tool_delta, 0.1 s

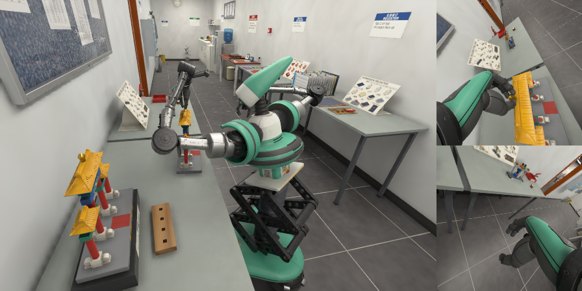R 194 539 1385, 0 100 0, -79 0 61, 51, tips 15 14 124, 24 80 125, 7 80 125, -10 41 66, -21 39 59. L -160 361 1033, 0 100 0, 43 0 -90, 9, tips 15 -34 124, 24 -58 126, 6 -58 125, -10 -43 56, -22 -42 51. Base. Camera 672, 2 50 87, 100 -3 0

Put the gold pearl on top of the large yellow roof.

R500500500t500500500i500500500m500500500r500500500l501500499 L500500502500500500491t502483494i498510496m500507496r500501500l501500500
